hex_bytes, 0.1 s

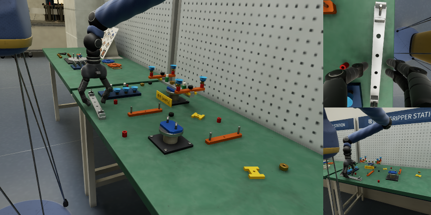R -283 411 1048, 0 100 0, -91 0 -41, 47, tips 0 -35 177, 15 34 178, -15 34 178. Base. Camera 446, 2 38 92, 100 -6 0

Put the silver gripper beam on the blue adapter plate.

7FD7FE829800800800B0F800800800800800800800800800800800800
